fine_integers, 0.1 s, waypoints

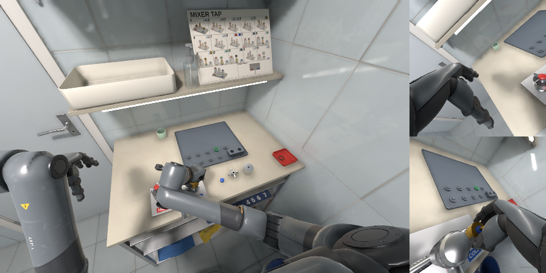R 484 -69 84, 0 1 -100, 60 -80 0, 37, tips 16 19 124, 26 72 125, 6 73 125, -13 42 57. L 468 267 272, 0 0 -100, -100 0 0, 96, tips 17 13 122, 29 -106 123, 6 -107 125, -18 -107 121. Base. Camera 130 -22 681, 71 -19 -68, -26 -96 0
48374,-6890,8406,-29746,-9957,-86,3714,1600,1873,12390,2581,7206,12480,560,7269,12460,-1349,4222,5696,46809,26676,27211,22193,-22194,9,9600,1687,1265,12195,2906,-10600,12348,560,-10692,12459,-1799,-10702,12099,0,0,0

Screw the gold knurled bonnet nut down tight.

48359,-6879,8447,-29567,-10474,-83,3943,1600,1773,12390,2581,7406,12480,560,7419,12440,-1327,4146,5761,46835,26589,27236,22219,-22211,0,9600,1687,1265,12195,2906,-10600,12348,560,-10692,12459,-1799,-10702,12099,-5,-2,-5
